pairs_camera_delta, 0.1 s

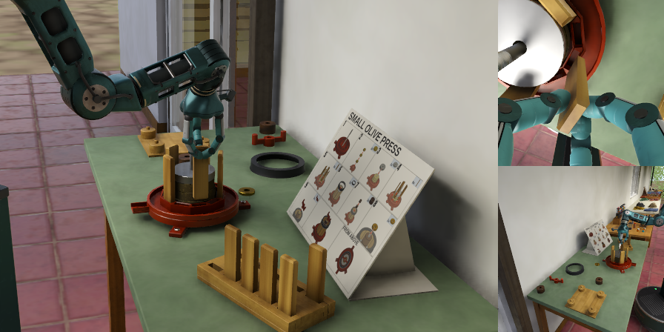R -107 -29 1618, -3 94 35, 31 34 -89, 5, tips 0 -19 152, 6 3 150, -6 3 150. Base. Camera 723, 3 -94 -35

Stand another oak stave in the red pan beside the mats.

position x=-1 y=+1 z=+3 rotation rx=-0.3 ry=+0.0 rz=-0.1 grip=+18 thumb thumb_x=+0 thumb_y=+37 thumb_z=-26 index index_x=-19 index_y=-22 index_z=-19 middle middle_x=+19 middle_y=-22 middle_z=-19 | base forward=+0 left=+0 turn_left=+0.0
